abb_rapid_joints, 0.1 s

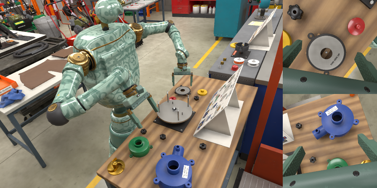R joints 68 62 -58 131 -160 111 29, 458 -270 1142, 54 -4 -84, -7 -100 0, 110. L joints 67 76 -95 121 -124 64 -38, 345 310 938, 9 -23 -97, -92 -38 0, 110. Torso joints 427. Base. Camera 864 -778 1717, -53 63 -57, 82 56 -13
T_ROB_R: MoveAbsJ [67.7,61.6,-58.2,130.8,-160.4,111.4,28.6], vmax, fine, tool0;
T_ROB_R: g_MoveTo 110.0;
T_ROB_L: MoveAbsJ [66.9,76.3,-94.5,120.7,-123.8,63.5,-38.2], vmax, fine, tool0;
T_ROB_L: g_MoveTo 109.7;
Set_torso [426.7];
Set_base [0.0,0.0,0.0];

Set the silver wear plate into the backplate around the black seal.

T_ROB_L: MoveAbsJ [65.7,75.7,-94.9,119.8,-124.6,61.9,-37.5], vmax, fine, tool0;
Set_base [0.0,-0.1,0.0];
